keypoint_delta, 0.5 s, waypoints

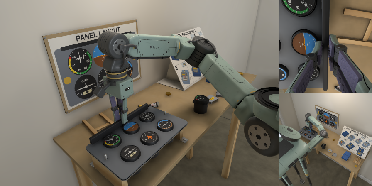R -86 353 525, -2 100 2, -72 -3 69, 11. Base. Camera 459, -3 45 89, 100 7 0

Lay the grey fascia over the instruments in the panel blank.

R500500500518501483482499517 B500500500
